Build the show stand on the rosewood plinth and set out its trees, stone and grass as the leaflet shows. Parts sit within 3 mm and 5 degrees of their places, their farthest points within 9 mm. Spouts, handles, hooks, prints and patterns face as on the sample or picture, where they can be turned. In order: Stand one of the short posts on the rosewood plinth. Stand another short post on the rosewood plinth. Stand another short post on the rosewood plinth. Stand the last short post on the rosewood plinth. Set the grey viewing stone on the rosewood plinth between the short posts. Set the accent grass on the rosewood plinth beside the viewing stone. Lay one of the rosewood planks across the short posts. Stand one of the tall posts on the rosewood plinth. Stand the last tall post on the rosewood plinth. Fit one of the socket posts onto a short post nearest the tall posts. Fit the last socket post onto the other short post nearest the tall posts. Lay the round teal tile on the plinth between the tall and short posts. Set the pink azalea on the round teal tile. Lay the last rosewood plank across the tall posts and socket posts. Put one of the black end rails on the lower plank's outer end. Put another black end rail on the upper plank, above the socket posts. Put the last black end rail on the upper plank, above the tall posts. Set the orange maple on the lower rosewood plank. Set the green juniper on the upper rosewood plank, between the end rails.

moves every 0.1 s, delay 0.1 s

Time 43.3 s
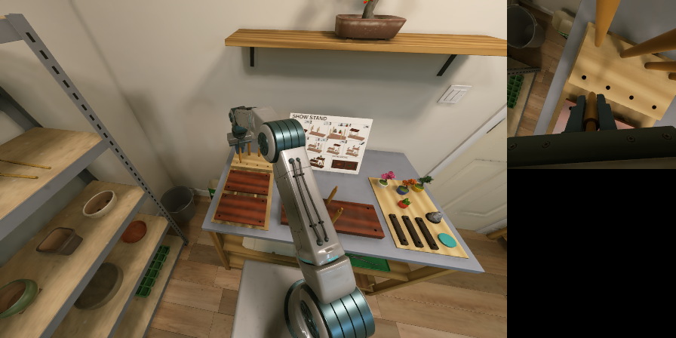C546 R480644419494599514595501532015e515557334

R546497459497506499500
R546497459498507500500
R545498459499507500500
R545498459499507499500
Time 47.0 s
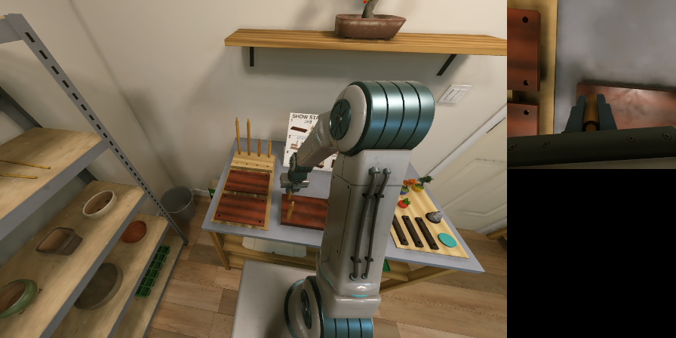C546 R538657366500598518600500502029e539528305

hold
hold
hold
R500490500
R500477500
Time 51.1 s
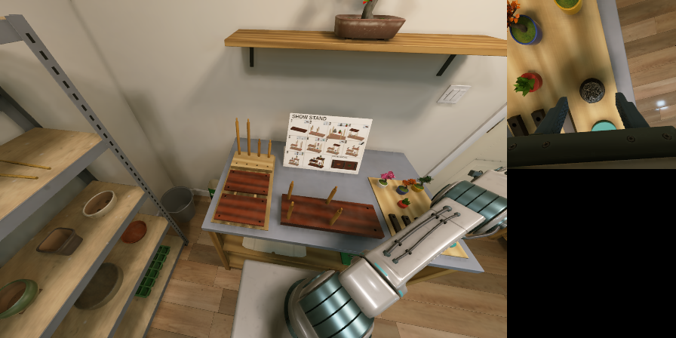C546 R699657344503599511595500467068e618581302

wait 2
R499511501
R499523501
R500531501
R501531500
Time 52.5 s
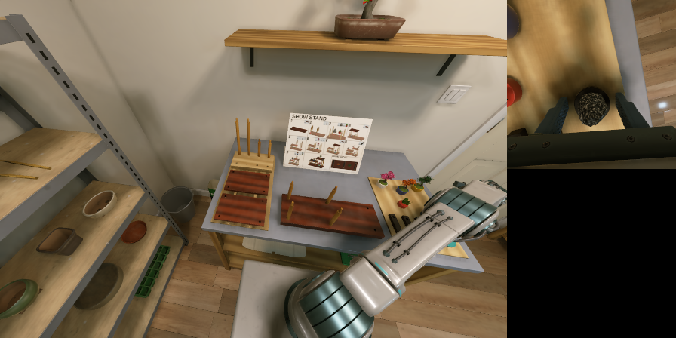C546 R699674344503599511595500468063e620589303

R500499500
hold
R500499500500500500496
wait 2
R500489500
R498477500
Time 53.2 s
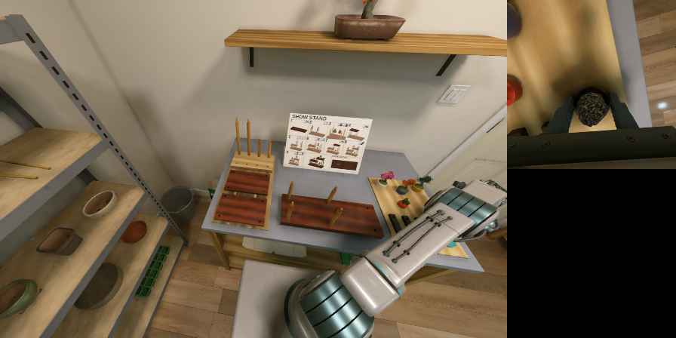C546 R699673344503599511595501468051e620589303

R486470501499501500500
R471471501499501502500
R455472502498501503500
R444474502498501503500
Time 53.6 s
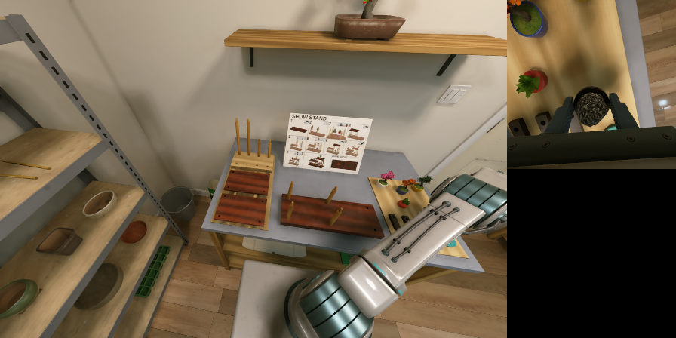C546 R691662344502599510594501467051e616577303

R439476502497500503500
R438477501497500503500e460453503
R438478501498500503500e459457501
R437479501498501503500
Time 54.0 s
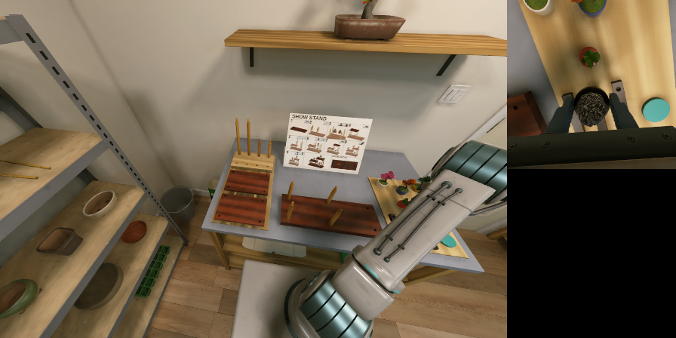C546 R665652345499600507594504466051e600555305

R437480501
R438481500499500502500
R438482500499499501500
R438483500
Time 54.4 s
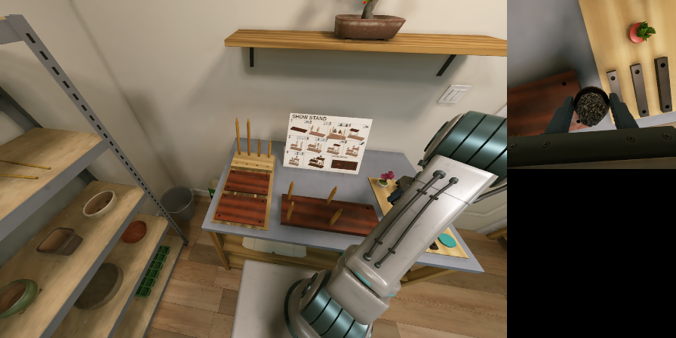C546 R639644345496600506594506466051e583538302

R437484500499499500500
R437486499500499499500
R437490500
R436493501500499499500
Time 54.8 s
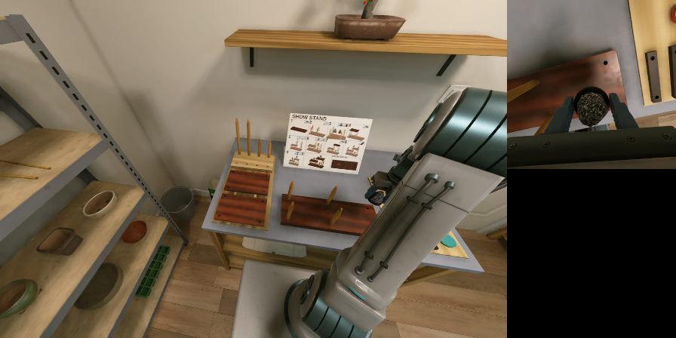C546 R613638344498600506594504467051e566527295

R436498503500499499500
R436501505501500498500
R437505506502500498500
R437509507
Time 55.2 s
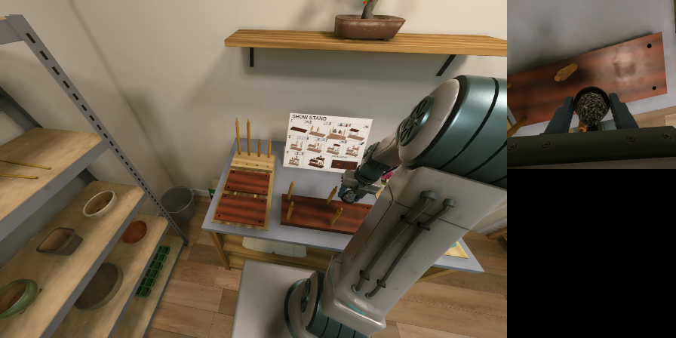C546 R586638346501600507595502468051e552521287

R438513508502500499500
R440517508502500499500
R444519508502500499500
R453523508502500499500
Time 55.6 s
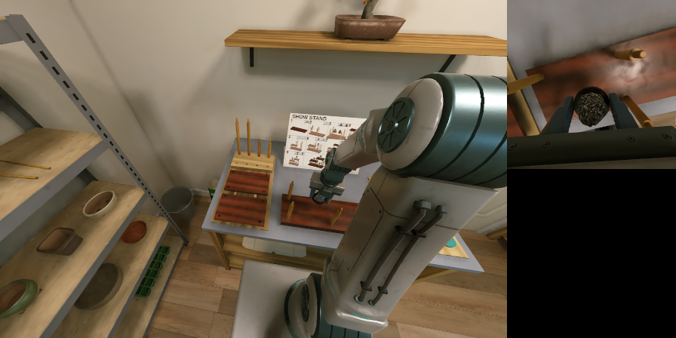C546 R560644349503600509595500468051e545520286

R470529506
R486533502501500500500
R496531501
R499525500
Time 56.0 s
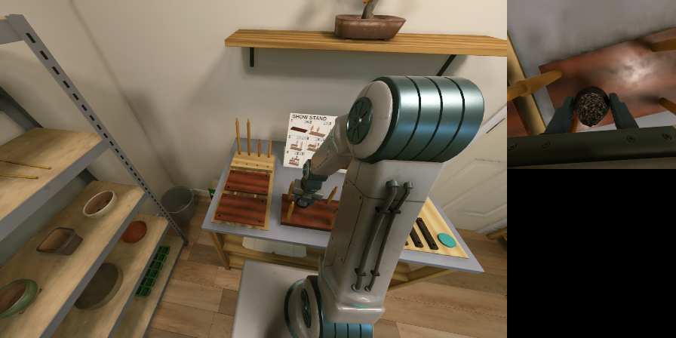C546 R549657350504599511595500468051e541524296

R500514500
hold
hold
hold
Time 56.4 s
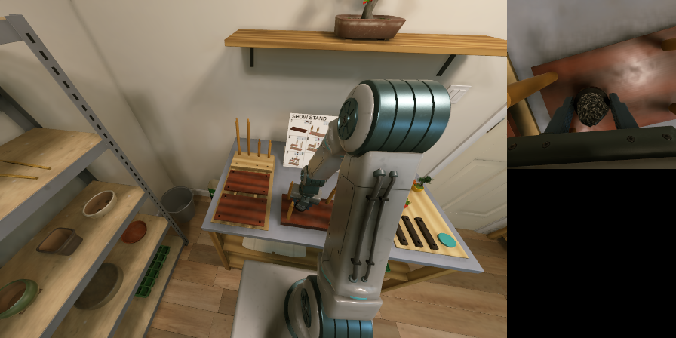C546 R549662351504599511595500468051e541527303

R501507500
R501514499
R501515500
R500510500
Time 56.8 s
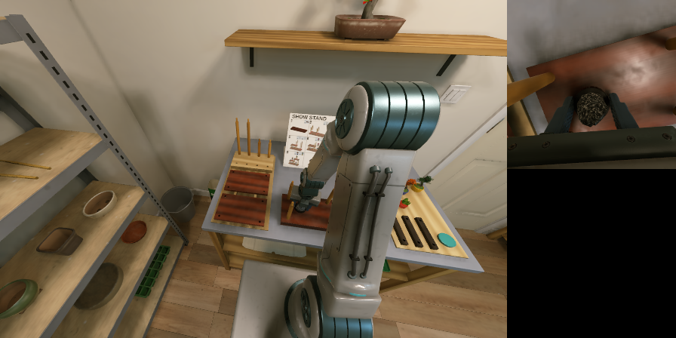C546 R549666350504599511595500468051e541528305

R500505500
hold
hold
R500500500
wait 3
R500500500500500500513
hold
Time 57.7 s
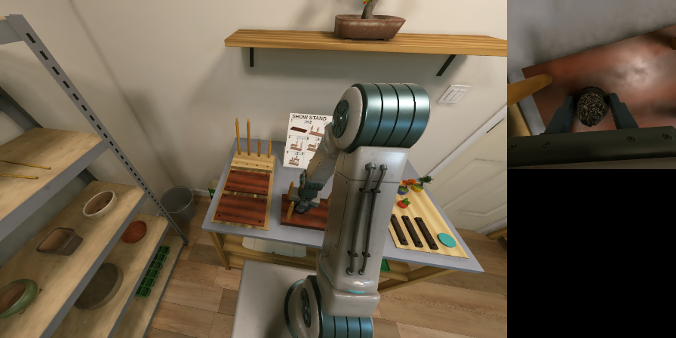C546 R549667351504599511595500468051e541530308

hold
hold
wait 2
R500489500
R501476500
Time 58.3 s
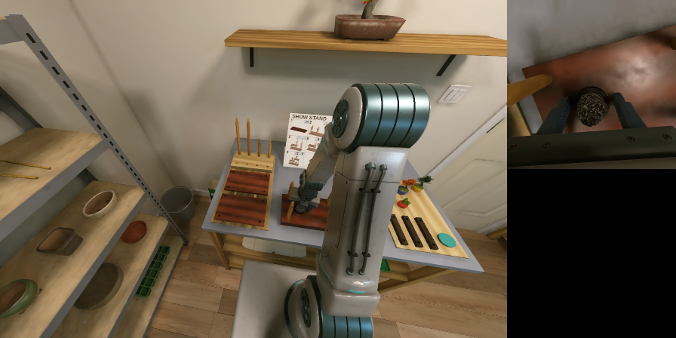C546 R549667351504599511595500468064e541530308

R504462498
R510456497499501500500
R528463492496502500500
R546475488493503501500
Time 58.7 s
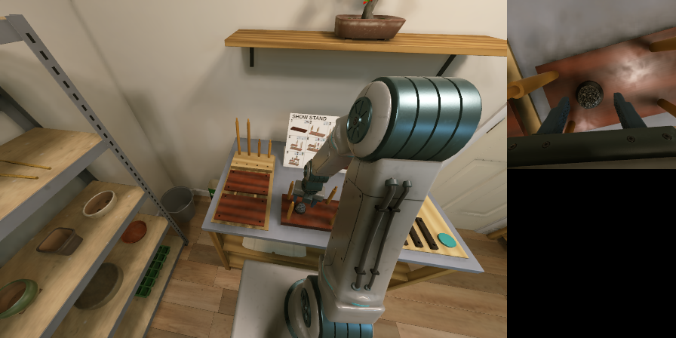C546 R551654350504599511595500467064e541523295

R558485488492505501500
R563490489493506500490
R564495492494506499500
R565498496495507499500
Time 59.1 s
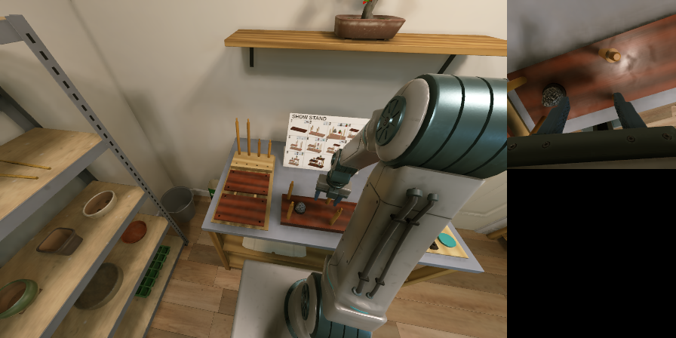C546 R573645345503600501592497462064e548522291

R565503500496507498500
R565506503497508498500
R565509505498508497500
R564511508499508497500
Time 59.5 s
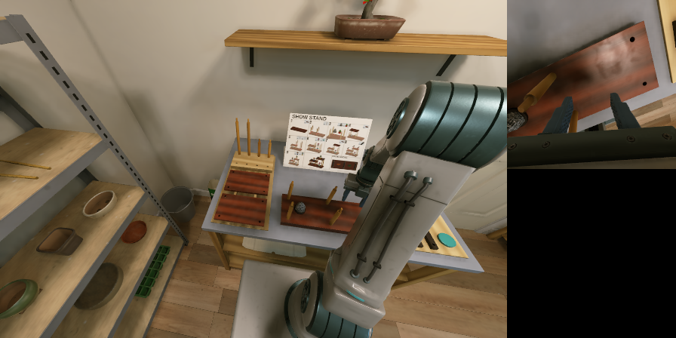C546 R600646345505600495588493452054e558527299

R564512510501509497500
R563512511502509497500
R563511512503509497500
R563509513504509498500
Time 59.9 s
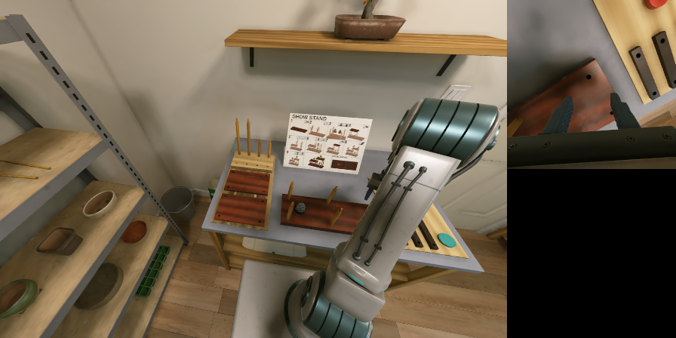C546 R627651349507600494581490442054e571537309

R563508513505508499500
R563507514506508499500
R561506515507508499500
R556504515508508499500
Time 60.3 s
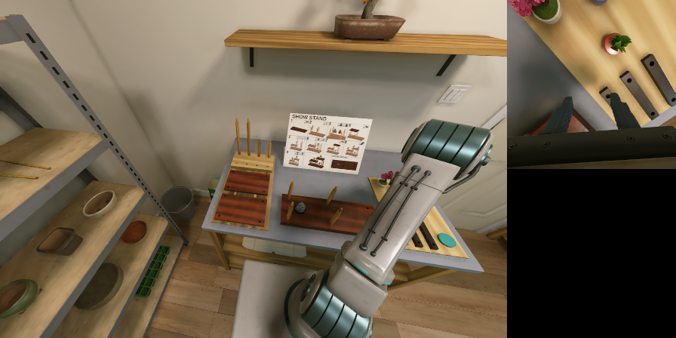C546 R654654355508600499573493432054e587550314

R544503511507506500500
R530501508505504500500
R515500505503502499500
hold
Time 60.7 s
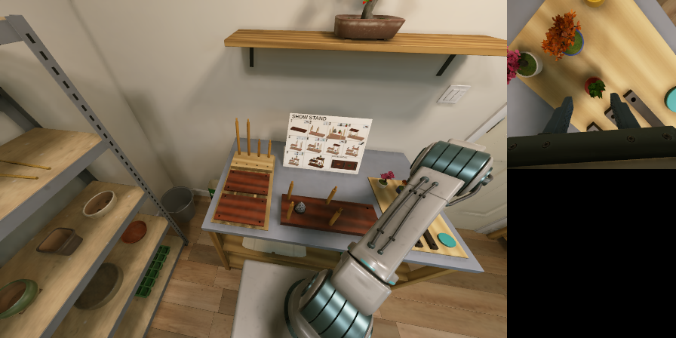C546 R673656359508599507566499425054e600562313

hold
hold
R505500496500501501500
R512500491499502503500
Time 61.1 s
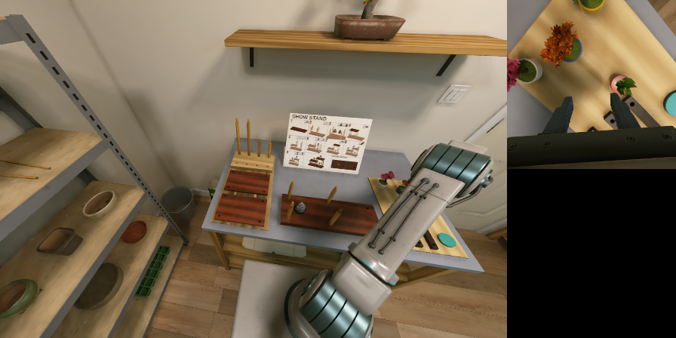C546 R674656360509599508566500425054e600563313

R520501485497503504500
R524501482497505504500
R521501483497505503500
R515500487498504502500
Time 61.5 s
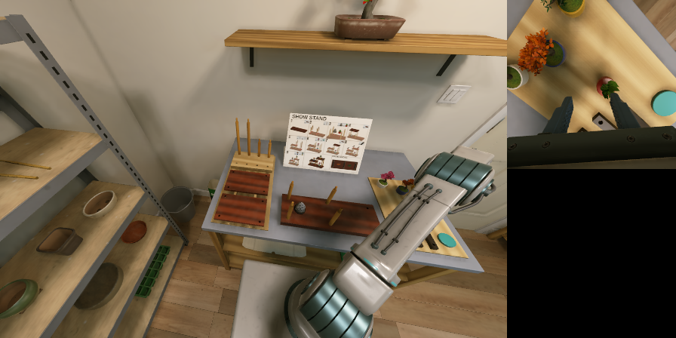C546 R682656354505600504562500422054e606569312

R508500494499502501500
hold
hold
hold
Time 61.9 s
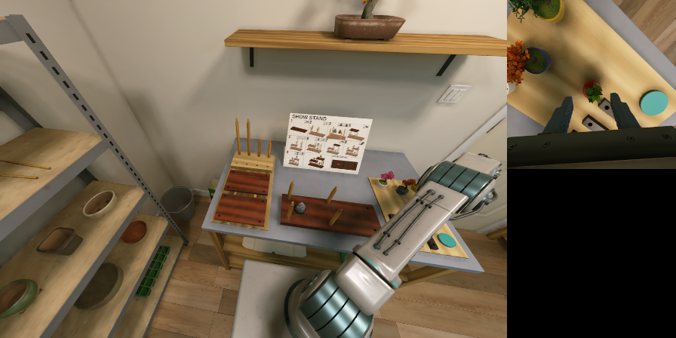C546 R686656351503600502559500419054e610573311

R499512500500499500500
R499524499500498500500
R500533499500498500500
R500532500500498500500
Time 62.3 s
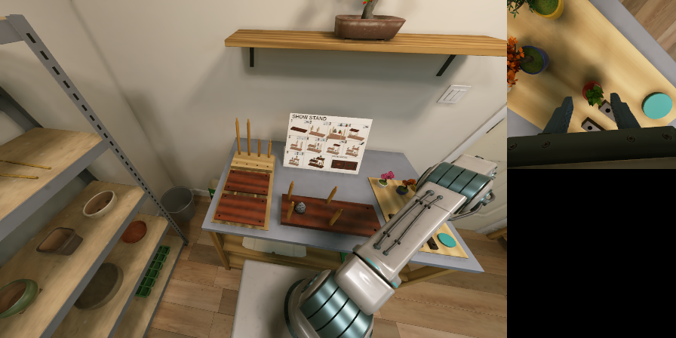C546 R686661351503600502560500420054e610575311

R500528500
R500521500
R500511500
hold
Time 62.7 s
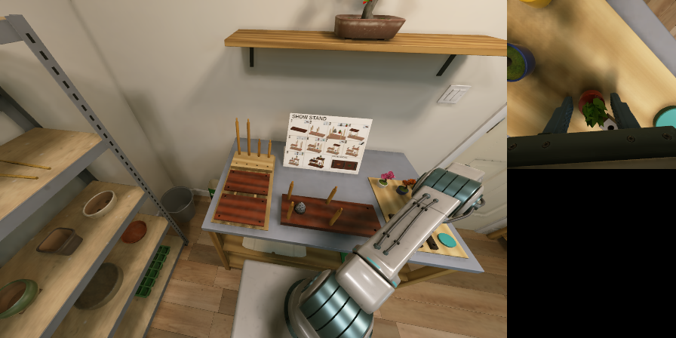C546 R686672351502600502562500421054e612581312

hold
R500500500500500500482
hold
hold
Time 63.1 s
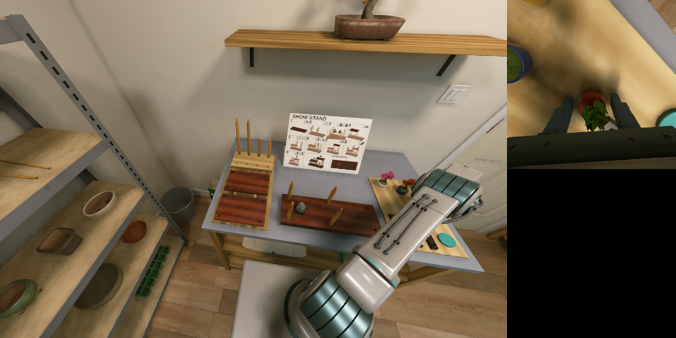C546 R686673351503600502562500421042e612581312

R500500500500500500497
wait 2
R500490500500500500496
R498479500500500500508
R487473499499499501500
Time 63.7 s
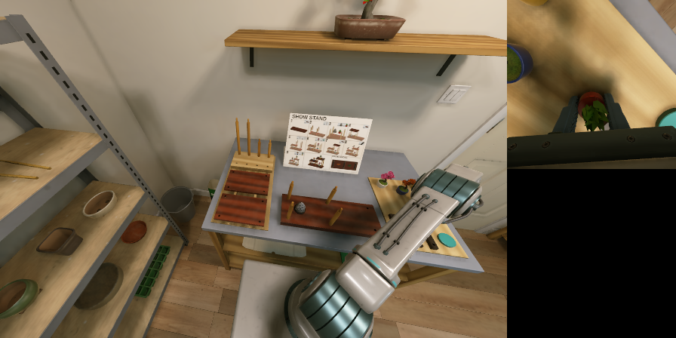C546 R686672351502600502562500421037e612581312

R474475498499499502500
R458478497498499503500
R446480495498498504500
R440482494497497504500
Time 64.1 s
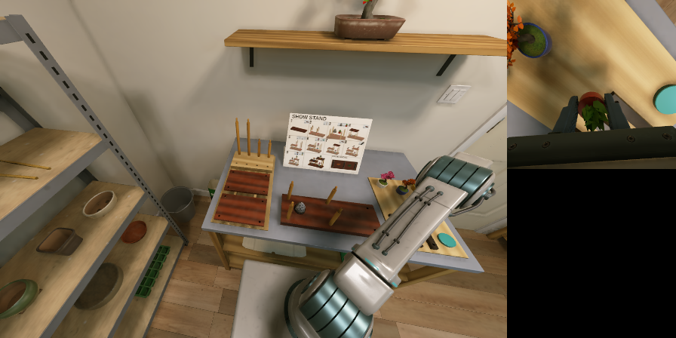C546 R676662350500600501563501422037e605567312

R440483494498496504500
R440484494498495503500
R439484493498494502500
R439484493498493502500
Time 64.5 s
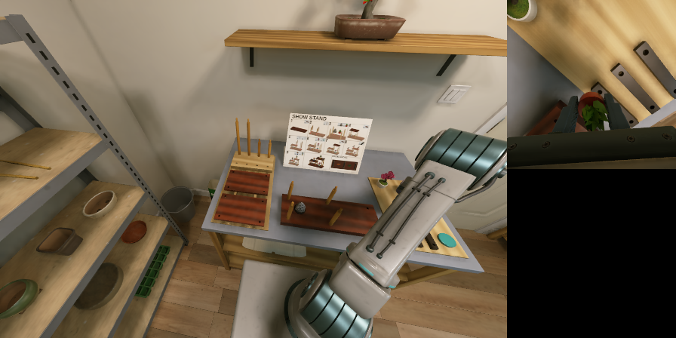C546 R651655347496600498567502426037e591549309

R440485493499492501500
R441486494499492501500
R440486495499493500500
R440489496
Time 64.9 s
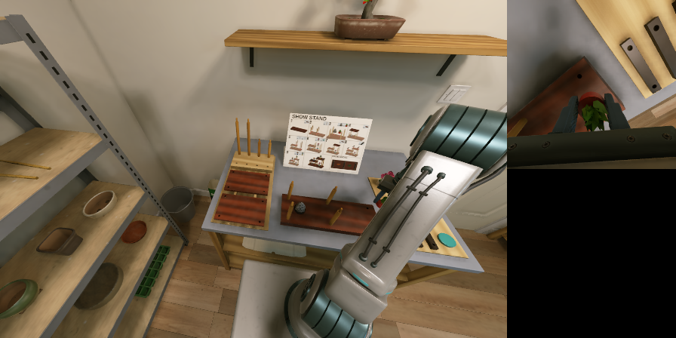C546 R625649344495600496575501433037e575535304

R439492498500498499500
R439495501501501499500
R439497503502505498500
R440501506502509498500
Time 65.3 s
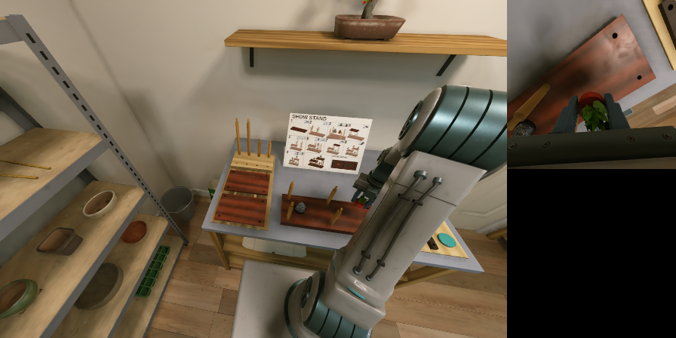C546 R600645343497600496577500436037e560527297

R441505508502512497500
R447510509503513497500
R457514508503513497500
R474523505502509499500
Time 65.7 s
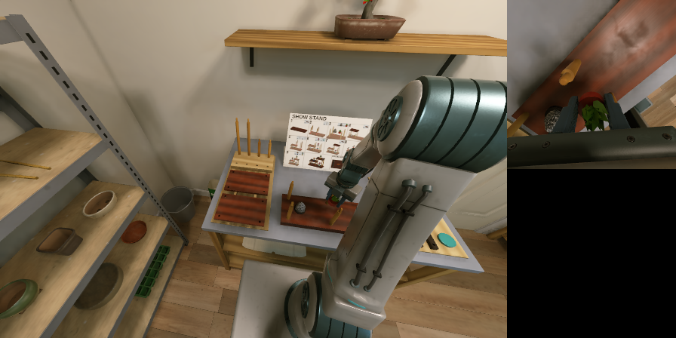C546 R576647346501600500566499425037e549523294

R488530503501504500500
R497530501
R500524500
R500513500
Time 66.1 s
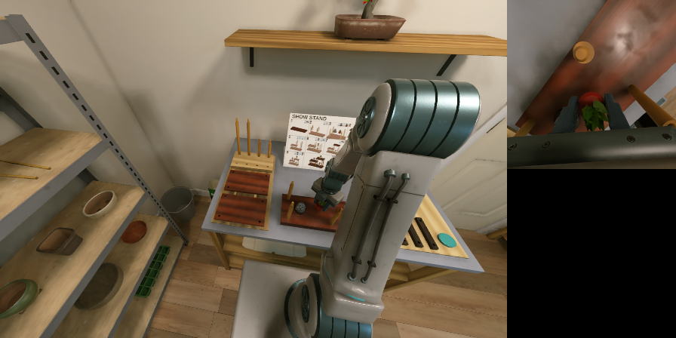C546 R568658347503600502559500419037e547527302

hold
R501500500
hold
R500501500
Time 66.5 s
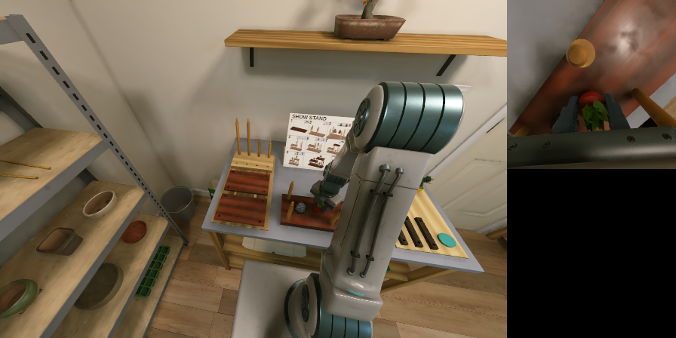C546 R568662347503600502559500420037e548528305

R500507500
R500513500
R501514500
R500510500
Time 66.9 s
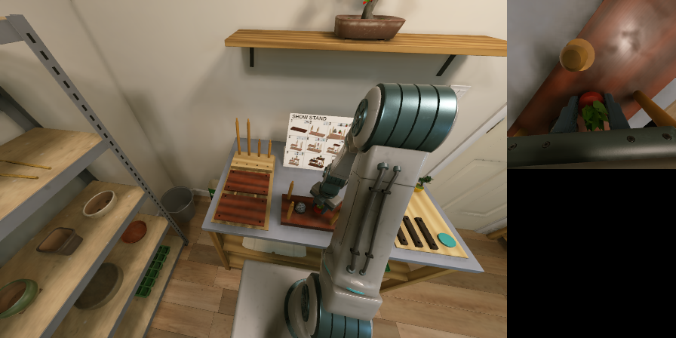C546 R569665347503600502559500419037e549530307

R500505499
hold
hold
R500501500500501500513
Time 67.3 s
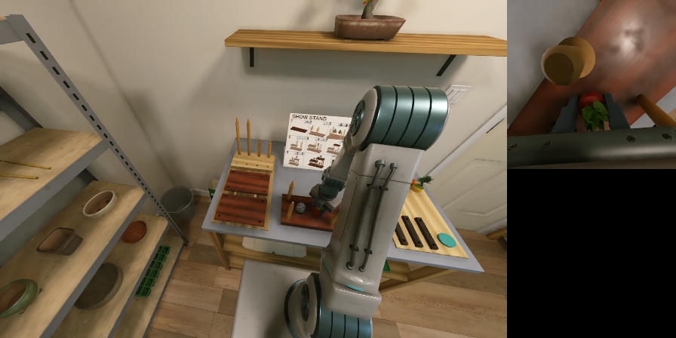C546 R569667347503600502559500420037e550531309

hold
hold
hold
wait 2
R500489500
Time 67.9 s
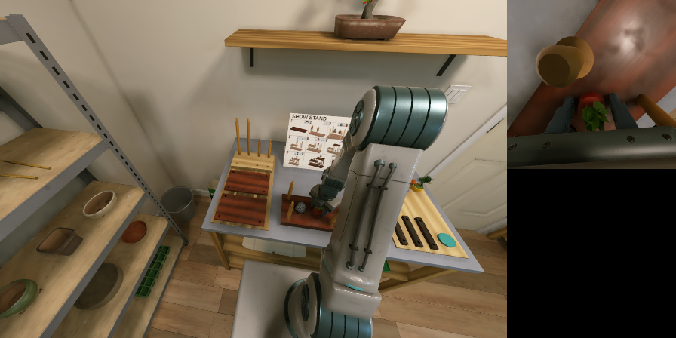C546 R569667347503600502559500419050e550531310

R500475500
R500458499
R500447499
R500442500
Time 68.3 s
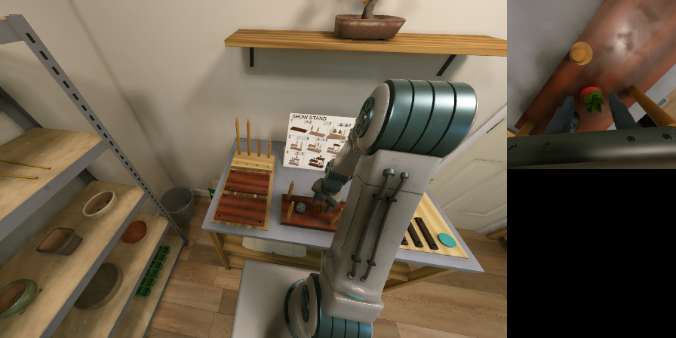C546 R569655347503600502559500419050e547526302

R500444500
R501456500
R501470500
R500485501
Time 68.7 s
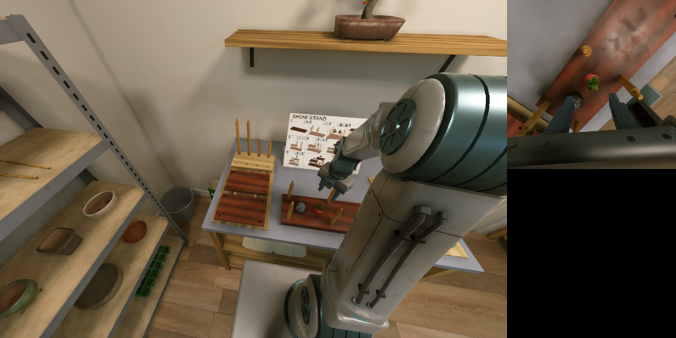C546 R569634347503600502559500419050e544520284

hold
R500500500
hold
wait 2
B497500496
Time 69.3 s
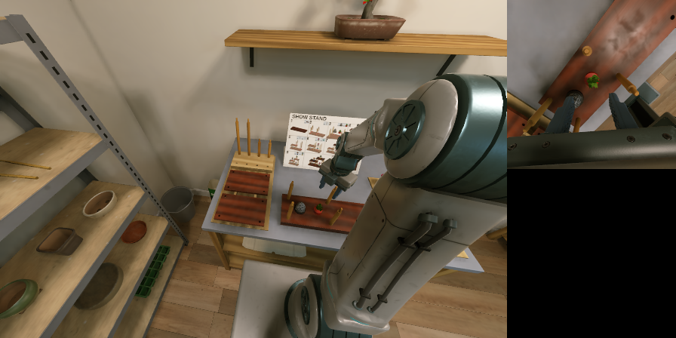C546 R568632347502600502559500419050e543519282

B489500483
B478501465
R501499498 B468502447
B460502437
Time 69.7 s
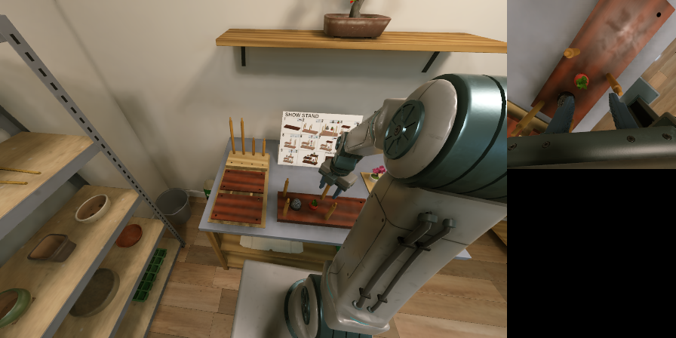C546 R568632347503600502559500419050e543519283

R501500499 B457503433
B458503434
B463502441
R500500501 B471501456
